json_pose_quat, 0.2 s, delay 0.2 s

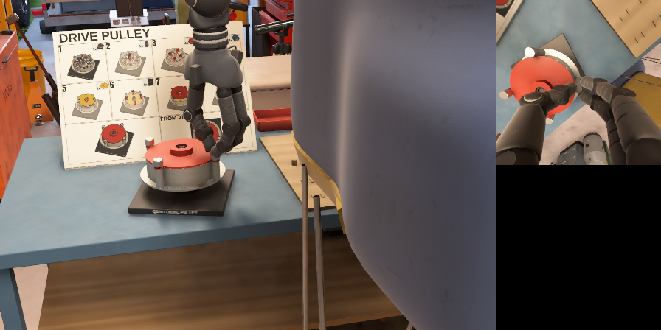R 545 173 121, 0 -1 -100, -82 -58 0, 5, tips 0 -14 177, 15 12 178, -15 13 178. Camera -428 410 534, 87 -26 -42, -30 -95 -2
{"arm": {"position": [0.545, 0.173, 0.121], "rotation": [0.003, 0.888, -0.459, 0.001], "gripper": 0.005, "thumb": [0.000, -0.014, 0.177], "index": [0.015, 0.012, 0.178], "middle": [-0.015, 0.013, 0.178]}}

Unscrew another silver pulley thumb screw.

{"arm": {"position": [0.542, 0.172, 0.120], "rotation": [0.003, 0.638, -0.770, 0.004], "thumb": [0.000, -0.015, 0.177]}}
